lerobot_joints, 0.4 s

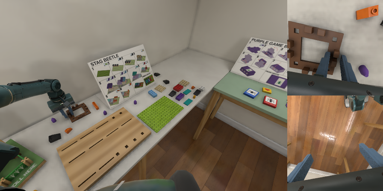R joints 38 111 -33 133 -73 83 -150, 271 -388 281, 1 1 -100, 0 100 1, 110. L joints 69 64 -99 54 99 -62 45, 451 570 20, 0 0 -100, -83 56 0, 25. Torso joints 409. Base. Camera 110 23 585, 72 20 -66, 27 -96 0
{"right_j1.pos": 38.2, "right_j2.pos": 111.3, "right_j3.pos": -32.7, "right_j4.pos": 133.3, "right_j5.pos": -72.9, "right_j6.pos": 83.3, "right_j7.pos": -150.2, "right_grip.pos": 100, "left_j1.pos": 68.8, "left_j2.pos": 63.7, "left_j3.pos": -98.7, "left_j4.pos": 53.9, "left_j5.pos": 99.4, "left_j6.pos": -62.2, "left_j7.pos": 44.7, "left_grip.pos": 23, "t1.pos": 409.0, "forward.pos": 0.0, "left.pos": 0.0, "turn_left.pos": 0.0}

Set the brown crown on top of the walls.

{"right_j1.pos": 38.2, "right_j2.pos": 111.3, "right_j3.pos": -32.7, "right_j4.pos": 133.3, "right_j5.pos": -72.9, "right_j6.pos": 83.3, "right_j7.pos": -150.1, "right_grip.pos": 100, "left_j1.pos": 68.8, "left_j2.pos": 63.7, "left_j3.pos": -98.7, "left_j4.pos": 53.9, "left_j5.pos": 99.4, "left_j6.pos": -62.2, "left_j7.pos": 44.8, "left_grip.pos": 1, "t1.pos": 409.0, "forward.pos": 0.0, "left.pos": 0.0, "turn_left.pos": 0.0}
